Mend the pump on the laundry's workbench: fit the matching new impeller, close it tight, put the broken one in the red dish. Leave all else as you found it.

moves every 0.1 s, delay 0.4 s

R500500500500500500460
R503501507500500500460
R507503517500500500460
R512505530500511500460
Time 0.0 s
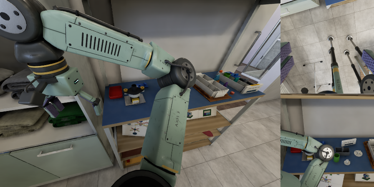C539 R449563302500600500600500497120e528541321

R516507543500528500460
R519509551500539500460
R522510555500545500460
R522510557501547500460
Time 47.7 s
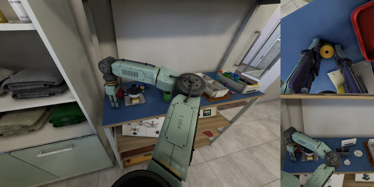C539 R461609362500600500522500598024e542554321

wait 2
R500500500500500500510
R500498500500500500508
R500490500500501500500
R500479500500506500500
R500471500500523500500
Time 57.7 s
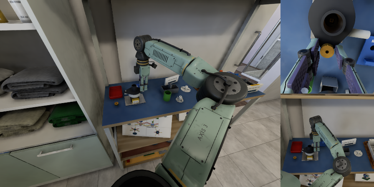C539 R503588376500600500475500597031e556545306

R500500500500559500500e500501501
R500500500500559500500
R500500500500559500500e500502501
R500500500500558500500
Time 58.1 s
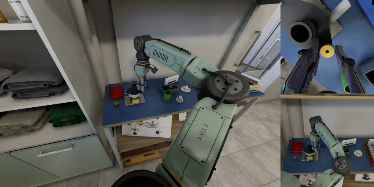C539 R503588376500600500560500580031e556544305

R500500500500559500500e501503501
R501499500500558500500
R500500500500558500500e500501500
R500500500500559500500
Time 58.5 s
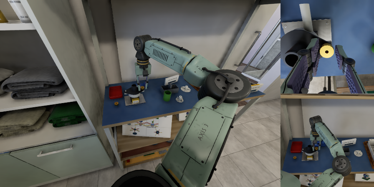C539 R503588376500600500600500503031e556544305

R500501500500558500500e501503501
R500500500500559500500
R499500500500559500500
R500500500500556500500
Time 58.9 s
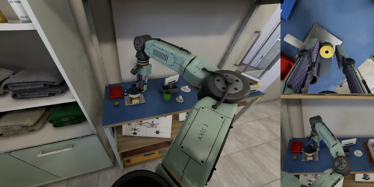C539 R503588376500600500565500424031e556544305

R500500500500544500500
R500500500500528500489
R500500500501515500500
Re500496497
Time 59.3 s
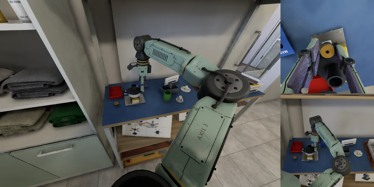C539 R503588376500600500482500402031e556543305

hold
hold
R500500500500500500494
R500500500500496500500
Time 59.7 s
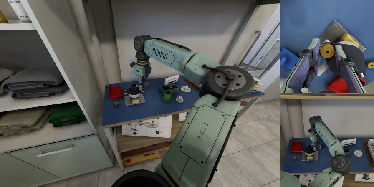C539 R503588376500600500440500420026e555540304

R500500500500475500500
R500500500500452500500e504513506
R500500500500443500500
R500500500500441500500e503515507
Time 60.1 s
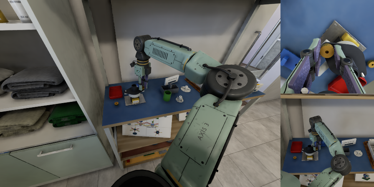C539 R503588376500600500438500421024e555539303

R500500500500441500500
R500500500500442500500e501514507
R500500500500441500500
R500500500499442500500e500513506
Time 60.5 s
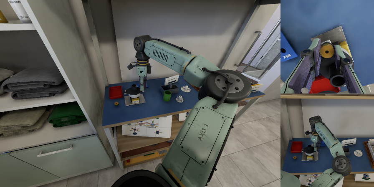C539 R503588376500600500492500400024e556545305

R500500500499441500500
R499500500500442500500e500503502
R500500500500441500500e500496499
R500500500500442500500
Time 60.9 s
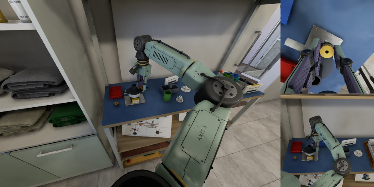C539 R503588376500600500565500424024e557551308

R500500500500441500500e500499499
R500500499500442500500e500496498
R500500499500442500500e500503501
R500500499500441500500e500498499
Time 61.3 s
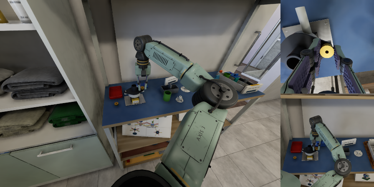C539 R503588377500600500599500514024e557553309

R500500499500442500500e500497499
R500500499500441500500
R500500499500442500500e500499500
R500500499500442500500e500495498
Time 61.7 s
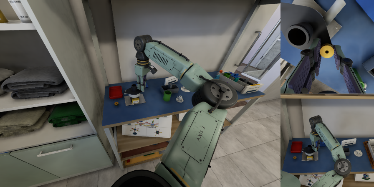C539 R503588376500600500560500580024e557554309

R500500500500442500500e500502501
R501500500500440500500e500499499
R501500500500442500500e500499499
R501500500500442500500e501503500
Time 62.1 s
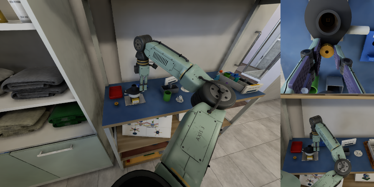C539 R503588376500600500464500593024e557554309

R500500500500441500500e501498498
R500500500500445500500
R500500500500456500500e501505501
R501500500500472500500
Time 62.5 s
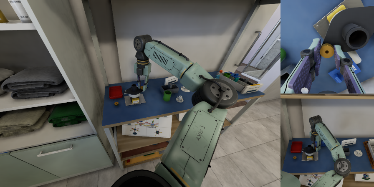C539 R503588376500600500405500531024e557553309

R500500500500486500500
hold
R500500500500499500500
hold
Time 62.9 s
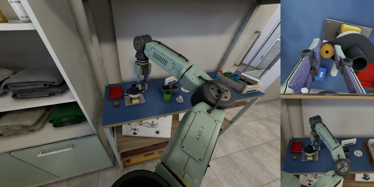C539 R503588376500600500409500459024e557555310

hold
R500500500500500500510
R500500500500500500507
hold
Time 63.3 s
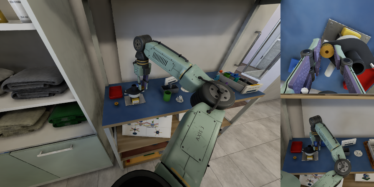C539 R503588376500600500418500443024e557555310

hold
R500500500500504500500
R500500500500525500500e501494496
R501500500500547500500
R501499500500557500500e500488494
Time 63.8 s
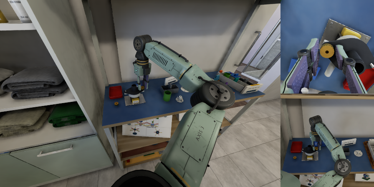C539 R503588376500600500418500443031e557555310

R500500501500559500500
R500500501501560500500e499485494
R500500500500558500500
R500499499500558500500e498484493
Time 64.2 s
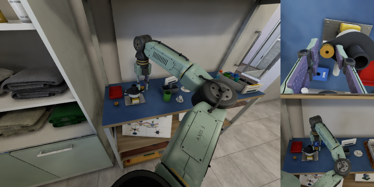C539 R503588376500600500403500476031e557553309

R500500500500559500500
R500500500500559500500e499496498
R500500500500558500500
R500500500500558500500e500502501
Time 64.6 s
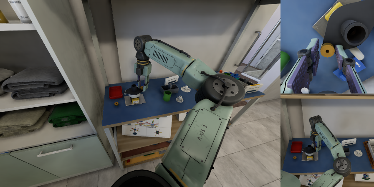C539 R503588376500600500414500551031e557548307

R500499500500558500500
R500500500500558500500e501503501
R500500500500559500500
R500501500500558500500e500500500
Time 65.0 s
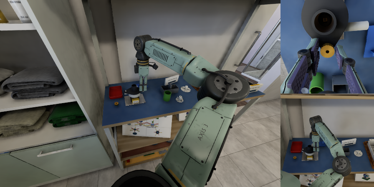C539 R503588376500600500498500600031e556544305

R500500500500559500500
R500500500500559500500e499499500
R501500500500558500500e500501501
R500500500500559500500e500502502
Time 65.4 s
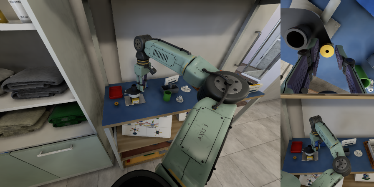C539 R503588376500600500569500573031e556545305

R500500500500558500500e500502502
R500500500500559500500
R500500500500559500500e500500500
R500500500500558500500
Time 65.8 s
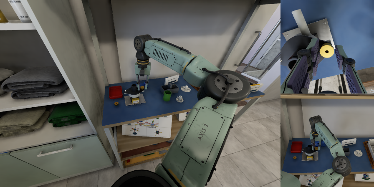C539 R503588376500600500600500492031e556544305

R500500500500559500500e500501501
R500500500500558500500
R499500500500556500500
R500500500500543500500
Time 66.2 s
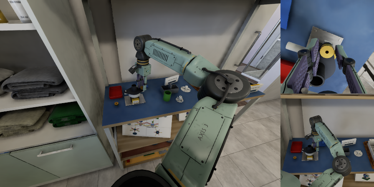C539 R503588376500600500547500412031e556544305

R500500500500530500488
R500500500500515500500
hold
hold
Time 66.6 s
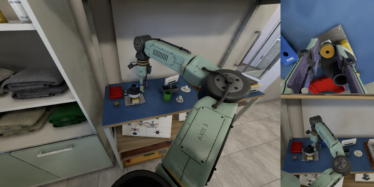C539 R503588376500600500463500407031e556543305

hold
hold
R500500500500496500500
R500500500500475500500e502505501
